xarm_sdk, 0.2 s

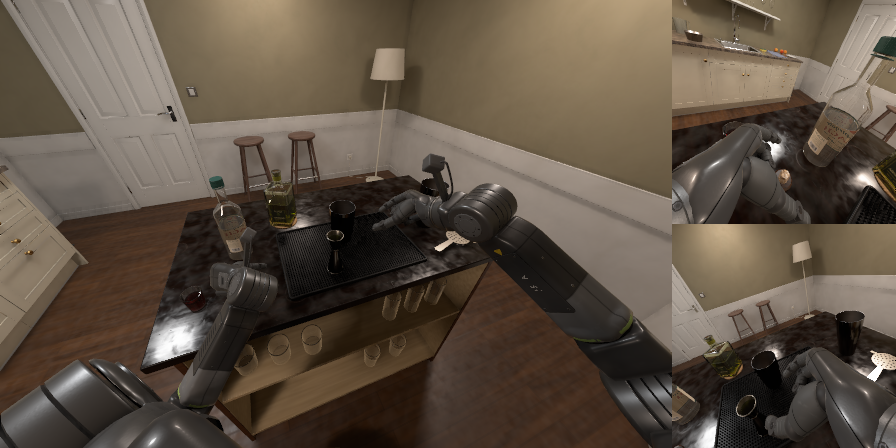R 511 128 232, -8 76 -64, 99 11 0, 40, tips 15 9 124, 15 85 125, 6 44 74, -10 40 66, -21 39 59. L 339 453 77, 70 34 -63, 44 -90 1, 72, tips 15 12 123, 15 -106 124, 6 -44 75, -10 -40 66, -22 -39 60. Camera 70 39 539, 72 34 -60, 43 -90 0
right.set_servo_cartesian([510.8, 128.0, 232.2, -179.8, -50.1, 95.9])
right.set_gripper_position(357)
right.move_thumb(14.6, 8.9, 124.1)
right.move_index(14.9, 84.7, 125.5)
right.move_middle(6.3, 43.8, 74.4)
right.move_ring(-9.8, 40.3, 65.8)
right.move_little(-21.4, 39.3, 59.2)
left.set_servo_cartesian([339.0, 453.5, 77.3, 178.9, -50.9, 27.1])
left.set_gripper_position(639)
left.move_thumb(15.2, 12.4, 122.9)
left.move_index(15.5, -105.7, 123.6)
left.move_middle(5.9, -43.8, 74.5)
left.move_ring(-10.1, -40.4, 65.9)
left.move_little(-21.6, -38.9, 59.8)

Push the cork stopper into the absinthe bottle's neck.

right.set_servo_cartesian([510.7, 128.1, 232.3, -179.8, -50.1, 96.0])
right.set_gripper_position(356)
right.move_thumb(14.6, 9.0, 124.1)
right.move_index(14.8, 85.0, 125.5)
right.move_middle(6.4, 43.8, 73.7)
right.move_ring(-9.9, 40.3, 66.0)
right.move_little(-21.2, 39.3, 59.2)
left.set_servo_cartesian([339.4, 455.2, 68.0, 179.2, -50.8, 26.8])
left.set_gripper_position(506)
left.move_thumb(15.2, 2.8, 124.5)
left.move_index(15.5, -90.0, 125.3)
left.move_middle(6.1, -43.3, 75.0)
left.move_ring(-10.2, -40.5, 65.9)
left.move_little(-21.5, -39.1, 59.7)
